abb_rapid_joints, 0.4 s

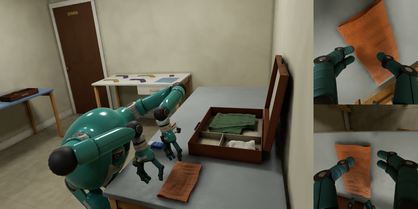R joints 135 82 -82 130 -83 83 73, 456 -177 895, 27 2 -96, -96 -9 -27, 47, tips 0 -33 145, 12 31 147, -12 32 147. L joints 141 53 -87 116 -85 79 66, 474 19 885, 27 -5 -96, 85 -44 27, 46, tips 0 32 145, 12 -31 147, -12 -31 146. Torso joints 312. Base. Camera 916 -888 1506, -47 82 -31, 88 46 -10
T_ROB_R: MoveAbsJ [135.0,82.2,-82.3,130.5,-83.5,82.8,73.2], vmax, fine, tool0;
T_ROB_R: g_MoveTo 47.0;
T_ROB_R: Set_thumb [0.0,-32.6,145.2];
T_ROB_R: Set_index [11.5,31.4,146.7];
T_ROB_R: Set_middle [-11.5,31.6,146.6];
T_ROB_L: MoveAbsJ [140.9,53.3,-87.1,115.9,-85.2,78.6,66.3], vmax, fine, tool0;
T_ROB_L: g_MoveTo 46.1;
T_ROB_L: Set_thumb [0.0,31.9,145.3];
T_ROB_L: Set_index [11.5,-31.3,146.8];
T_ROB_L: Set_middle [-11.5,-31.3,146.4];
Set_torso [312.0];
Set_base [0.0,0.0,0.0];

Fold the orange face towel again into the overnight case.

T_ROB_R: MoveAbsJ [135.1,85.3,-81.3,127.8,-77.6,85.5,67.3], vmax, fine, tool0;
T_ROB_R: g_MoveTo 47.4;
T_ROB_R: Set_thumb [0.0,-32.7,145.2];
T_ROB_R: Set_index [11.5,31.7,146.6];
T_ROB_R: Set_middle [-11.5,31.4,146.6];
T_ROB_L: MoveAbsJ [139.1,50.6,-84.7,108.2,-80.8,80.0,44.7], vmax, fine, tool0;
T_ROB_L: Set_thumb [0.0,31.8,145.3];
T_ROB_L: Set_index [11.5,-31.5,146.8];
T_ROB_L: Set_middle [-11.5,-31.4,146.3];
